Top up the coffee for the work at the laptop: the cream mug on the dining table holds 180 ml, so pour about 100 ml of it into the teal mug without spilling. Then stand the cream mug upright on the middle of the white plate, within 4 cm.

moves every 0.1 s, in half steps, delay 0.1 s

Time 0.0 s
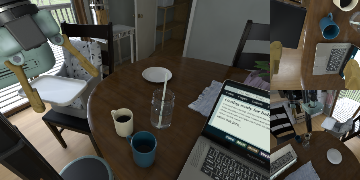C538 R467543303529596498573480566100e422454333

hold
R500502500
R500510500e500510500
R500520500e500520500
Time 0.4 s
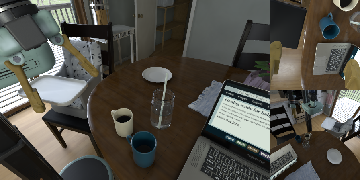C538 R467544303529596498573480566100e422455333

R500528500e499530502
R500534500e499536502
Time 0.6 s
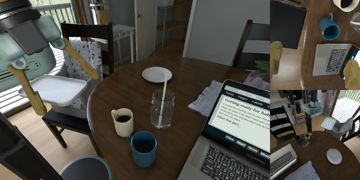C538 R467546303529596498573480566100e422458333

R500542500e501542498
R500552500e504544495
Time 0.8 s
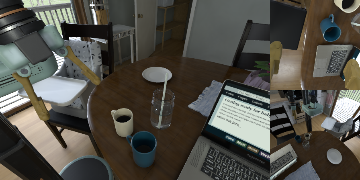C538 R467550303529596498573480566100e422463333

R500550500e503544497
R500546500e501542498
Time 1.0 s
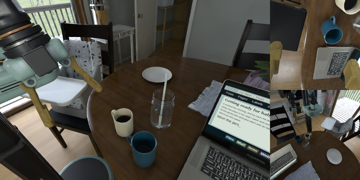C538 R467556303529596498573479566100e423467332

R500542500e500542500
R500542500e500542500
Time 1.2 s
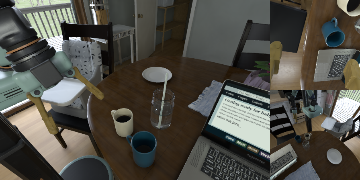C538 R467562303529596498573480566100e423472332

R500542500e500542500
R500540500e499540502
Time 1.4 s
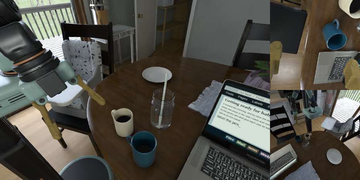C538 R467565303529596498573480566100e423477332

R500540500e500540500
R500540500e500540500
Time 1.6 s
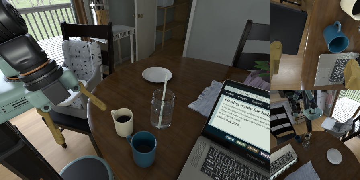C538 R467570303529596498573480566100e423481332

R500538500e499540502
R500540500e500542500
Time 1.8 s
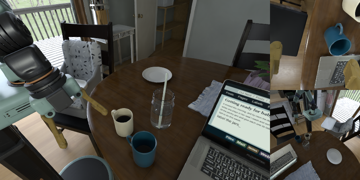C538 R467574303529596498573480566100e423485332

R500540500e500542500
R500542500e500542500
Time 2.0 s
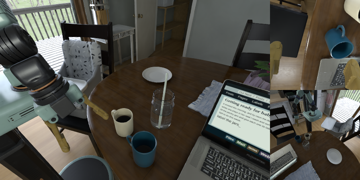C538 R467580303529596498573480566100e423490332

R500540500e499542502
R500540500e499542502
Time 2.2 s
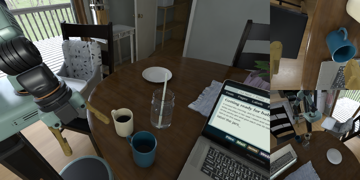C538 R467583303529596498573480566100e423494332

R500540500e500542500
R500542500e500542500
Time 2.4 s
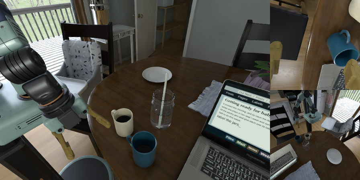C538 R467589303529596498573480566100e423499332

R500542500e500542500
R500542500e500542500
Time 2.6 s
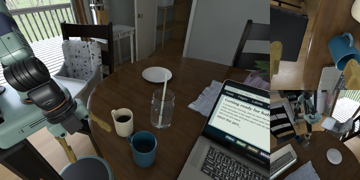C538 R467593303529596498573480566100e423504332

R500542500e500542500
R500544500e500542500
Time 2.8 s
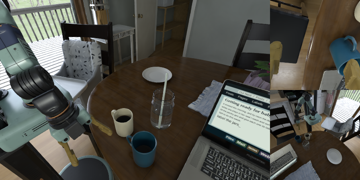C538 R467597303529596498573480566100e423508332

R500542500e500542500
R500536500e497540503
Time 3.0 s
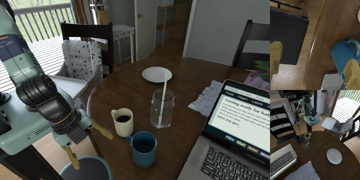C538 R467601303529596498573480566100e423513332

R500528500e494538506
R500520500e496528505
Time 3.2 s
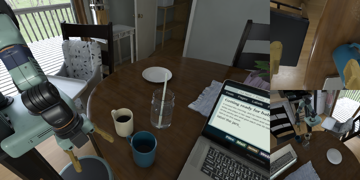C538 R467605303529596498573480566100e422517333

R500510500e499514502
hold
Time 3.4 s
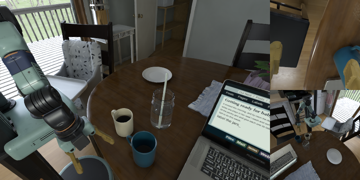C538 R467607303529596498573480566100e422519333

hold
R502506501498494499500
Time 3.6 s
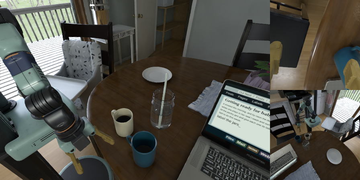C538 R467607303529596498573480566100e422519333

R503508503494488498500
R505510504488480498500
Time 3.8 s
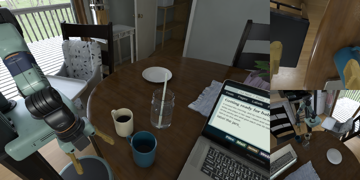C538 R467607303530595497571480568100e422519333

R508514503484474497500
R509516503482470496500
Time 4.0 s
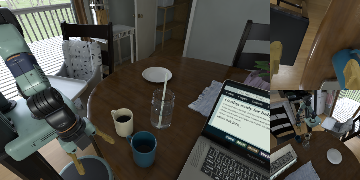C538 R467609303531595495564483575100e423519333

R509514503482468498500
R509512503480466497500
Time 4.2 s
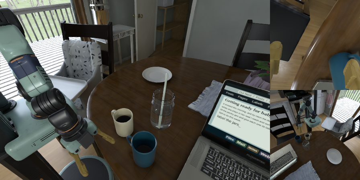C538 R468610304533594492555487582100e423519333

R509510503480468497500
R511508504477468498500
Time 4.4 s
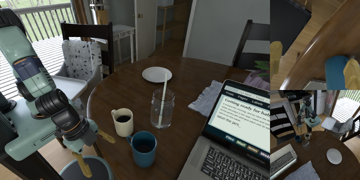C538 R470612304535593489544493589100e424519333

R513506505477468500500
R513504505476470502500
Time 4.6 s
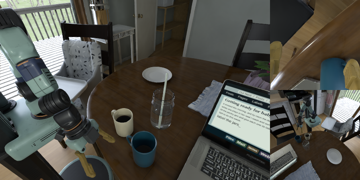C538 R471613305537592485530504595100e424519334

R513502505476472502500
R515500505475472504500
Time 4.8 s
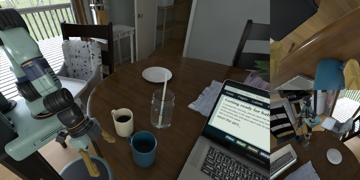C538 R473613305538590480520513597100e425519335

R515496505473472503500
R514494507475472506500
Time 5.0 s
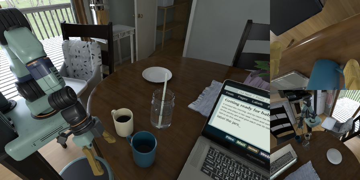C538 R474613306539589475509523597100e426519336

R513492507474474508500e505500515
R512492508473476511500
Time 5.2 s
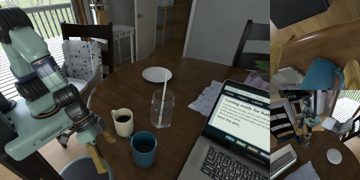C538 R475612306539588472502530596100e427518337

R508492513472474513500
R505488517474474514500
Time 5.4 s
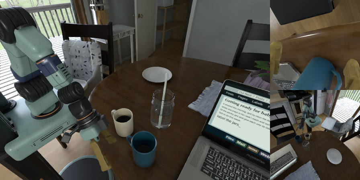C538 R476611308538586465489541590100e427519339

R505488517474474514500
R504490518475476517500
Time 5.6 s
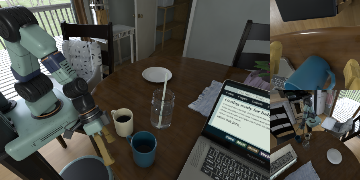C538 R477610309537584462481547586100e427519341

R503490520475476517500
R502488524475476517500
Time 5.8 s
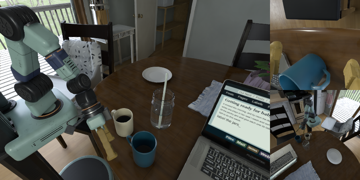C538 R477609312535582455468555577100e427519343

R499488527476476519500
R496488528476478519500
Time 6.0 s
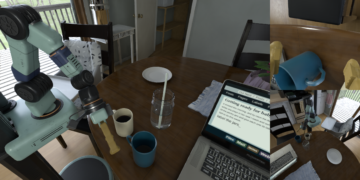C538 R477607315534580451457560568100e427519345

R496486528476478519500
R496486528476476519500
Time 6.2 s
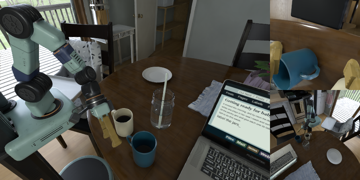C538 R476606318533578446448562558100e428519347

R496486528479476518500
R496486530479476518500
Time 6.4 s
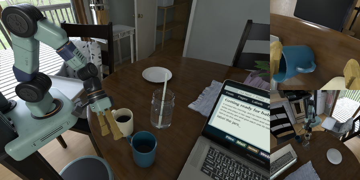C538 R476605320533576443441563550100e427519349

R496484530477474517500
R496484530477474517500
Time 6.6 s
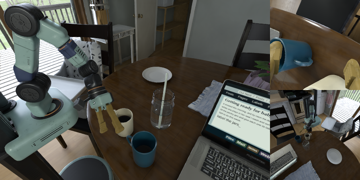C538 R475602324534572439430562536100e427519352

R496486528477476517500
R496486528477474517500
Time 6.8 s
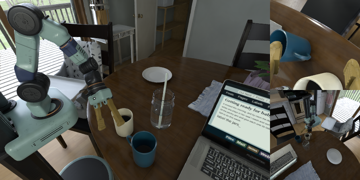C538 R475601327535570437425561527100e427519354

R498486529478474515500
R498488529478474515500
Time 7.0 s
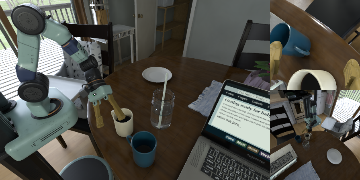C538 R475599330537566435420558513100e427519356

R500488530478472515500
R501490528478472515500
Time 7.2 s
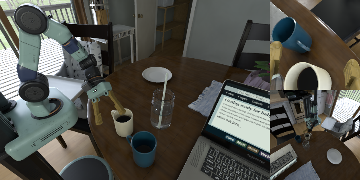C538 R474598333540563433416554500100e426519358

R501492528478474513500
R501494528478474513500
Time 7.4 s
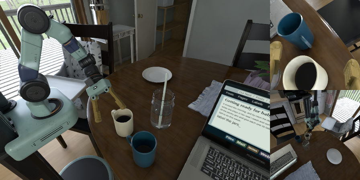C538 R474597337544558432413547484100e426520360

R503496529478472515500
R503496529478472515500
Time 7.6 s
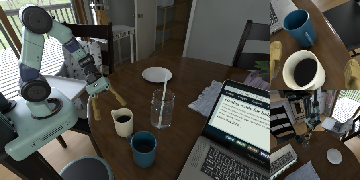C538 R475596340548555432413540471100e426521362

R501498526480472514500
R501502526480472514500
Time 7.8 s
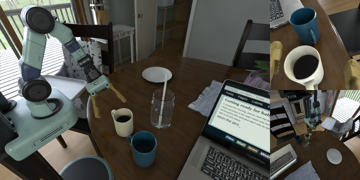C538 R475596343552553432414535462100e426521364

R501504526478472515500
R501504528478474515500
